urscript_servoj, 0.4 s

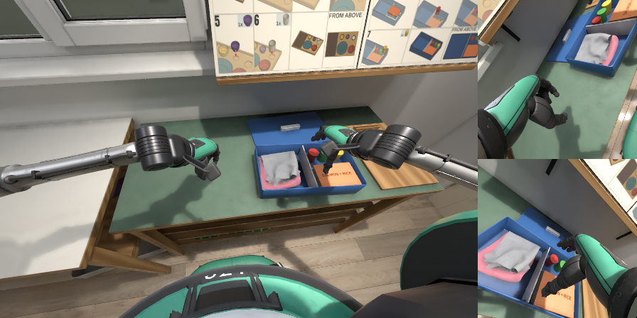R joints -42 74 27 139 30 -56 58, 400 -311 156, 13 -1 -99, 99 -7 13, 96, tips 15 -12 123, 21 102 125, 4 104 125, -12 103 122, -29 101 104. L joints 70 49 -85 129 41 -65 51, 392 31 146, 0 1 -100, -82 57 1, 25, tips 15 -19 124, 15 -75 126, 6 -44 74, -10 -40 66, -21 -39 59. Torso joints 282. Base. Head -8 49. Camera 113 -11 567, 58 -9 -81, -14 -99 1
servoj([-0.7318, 1.2984, 0.4655, 2.4225, 0.5273, -0.9700, 1.0137]) # right
rq_move(0) # right
set_thumb([0.015, -0.012, 0.123]) # right
set_index([0.021, 0.102, 0.125]) # right
set_middle([0.004, 0.104, 0.125]) # right
set_ring([-0.012, 0.103, 0.122]) # right
set_little([-0.029, 0.101, 0.104]) # right
servoj([1.2271, 0.8465, -1.4870, 2.2526, 0.7125, -1.1296, 0.8974]) # left
rq_move(189) # left
set_thumb([0.015, -0.019, 0.124]) # left
set_index([0.015, -0.075, 0.126]) # left
set_middle([0.006, -0.044, 0.074]) # left
set_ring([-0.010, -0.040, 0.066]) # left
set_little([-0.021, -0.039, 0.059]) # left
set_torso([0.282])
set_base([0.000, 0.000, 0.0000])
set_head([-0.1405, 0.8558])

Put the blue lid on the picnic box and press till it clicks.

servoj([-0.7025, 1.6098, 0.3563, 2.2646, 0.4783, -0.7889, 1.2764]) # right
rq_move(44) # right
set_thumb([0.015, 0.000, 0.124]) # right
set_index([0.021, 0.093, 0.126]) # right
set_middle([0.004, 0.092, 0.125]) # right
set_ring([-0.012, 0.094, 0.122]) # right
set_little([-0.027, 0.096, 0.107]) # right
servoj([1.2266, 0.8461, -1.4873, 2.2476, 0.7147, -1.1258, 0.8943]) # left
set_index([0.016, -0.075, 0.125]) # left
set_head([-0.1424, 0.8531])
